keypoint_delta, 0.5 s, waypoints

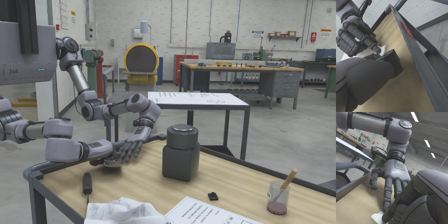R -200 416 931, 31 83 46, 59 -55 60, 0, tips 21 44 80, 21 52 126, 5 43 75, -11 40 66, -27 38 60. L -109 453 1032, 14 96 -23, 54 12 83, 44, tips 56 -91 68, 31 -147 93, 5 -155 100, -20 -145 97, -44 -122 85. Base. Camera 1267, 1 23 97, 100 -3 0

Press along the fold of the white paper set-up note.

R495500498498500500498500500t500500500i500500500r500500500l500500500 L498503499493497490511503518t499500500i499513513m500505506r500500500l500500500 B500500500
